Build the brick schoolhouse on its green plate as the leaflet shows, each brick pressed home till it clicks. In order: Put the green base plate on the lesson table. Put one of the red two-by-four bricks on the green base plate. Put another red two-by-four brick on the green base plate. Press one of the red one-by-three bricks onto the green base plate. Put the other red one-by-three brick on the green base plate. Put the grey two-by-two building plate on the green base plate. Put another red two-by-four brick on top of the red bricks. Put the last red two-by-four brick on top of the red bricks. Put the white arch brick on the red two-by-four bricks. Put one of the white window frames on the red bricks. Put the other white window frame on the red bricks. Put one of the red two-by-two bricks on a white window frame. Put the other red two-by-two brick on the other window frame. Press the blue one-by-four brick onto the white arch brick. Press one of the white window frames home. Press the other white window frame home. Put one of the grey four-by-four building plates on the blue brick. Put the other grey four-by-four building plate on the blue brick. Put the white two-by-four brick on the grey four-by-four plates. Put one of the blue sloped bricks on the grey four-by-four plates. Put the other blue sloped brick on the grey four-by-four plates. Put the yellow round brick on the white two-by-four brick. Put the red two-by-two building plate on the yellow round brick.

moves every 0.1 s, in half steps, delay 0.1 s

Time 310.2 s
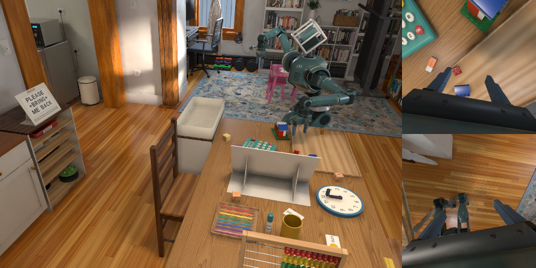C530 R629681868501600500486500599110e677621925 L662729657500600500591500543078e733673681

L539534406500470500500
L536546412500472500500
L530548427498478500500
L524546443498482500500
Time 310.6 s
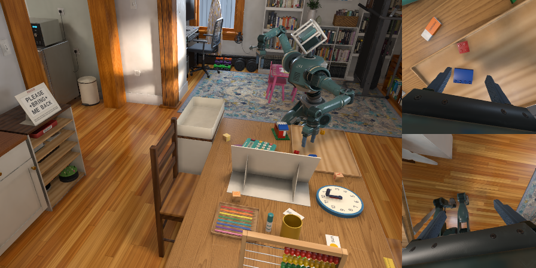C530 R629681868501600500486500599110e677621925 L670736637500600501579499561078e732673680

L516538458498488500500
L510528471498492500500
L504518486
L503510496
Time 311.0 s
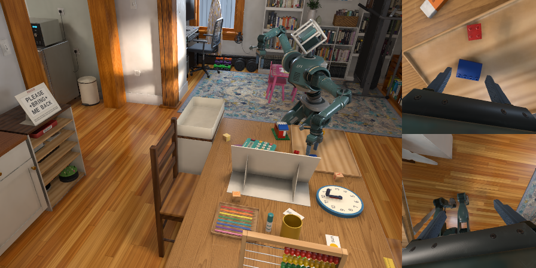C530 R629681868501600500486500599110e677621925 L674744629501600500574499568078e727672679

hold
L500502500
hold
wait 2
L502512500500498500500
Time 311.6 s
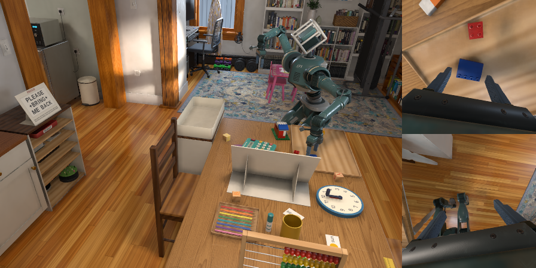C530 R629681868501600500486500599110e677621925 L674745629500600500574500568078e727673679

L504524501
L504528501500498500500
L500526500
L500522500
